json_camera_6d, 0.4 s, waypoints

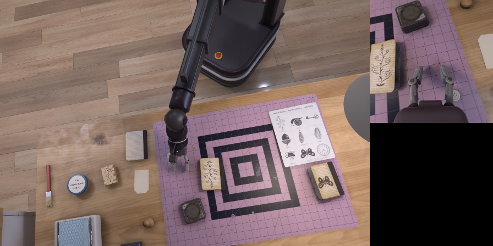R -16 163 1048, 7 89 45, -99 2 12, 34. Camera 1061, -12 -31 -94
{"arm": {"position": [-0.016, 0.163, 1.048], "rotation": [-0.100, 0.454, -0.885, -0.993, 0.018, 0.121], "gripper": 0.034}}

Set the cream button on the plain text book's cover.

{"arm": {"position": [-0.029, 0.144, 1.036], "rotation": [-0.103, 0.337, -0.936, -0.993, 0.017, 0.115], "gripper": 0.034}}
